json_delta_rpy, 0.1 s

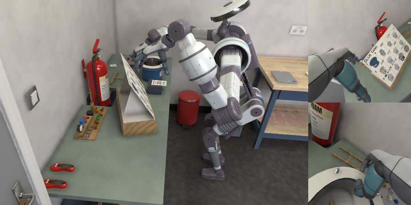R 770 -132 145, 0 -1 -100, 99 15 0, 16, tips 24 32 134, 26 82 135, 9 54 88. L 472 621 464, 1 0 -100, -100 0 -1, 119, tips 21 14 152, 30 -130 154, 6 -130 154. Base. Camera 214 1681 1006, 19 -81 -56, -97 -24 3

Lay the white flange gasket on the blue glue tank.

{"right": {"position": {"x": 0.0, "y": -0.1, "z": -1.3}, "grip": 0.11}}
